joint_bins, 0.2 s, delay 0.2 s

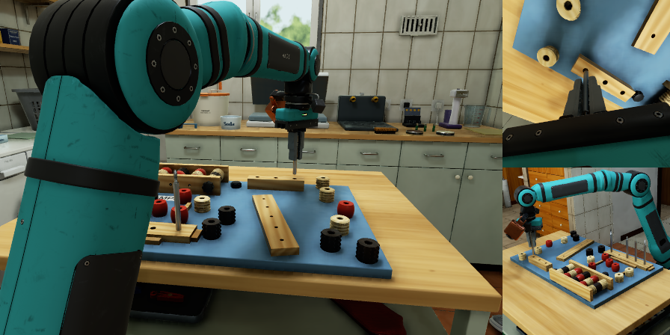R joints 22 17 75 0 88 -64, 775 -287 993, 0 0 -100, -67 74 0, 9. Camera -37 -218 1180, 96 6 -26, 6 -100 0

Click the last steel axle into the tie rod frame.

125 112 149 128 123 131 1
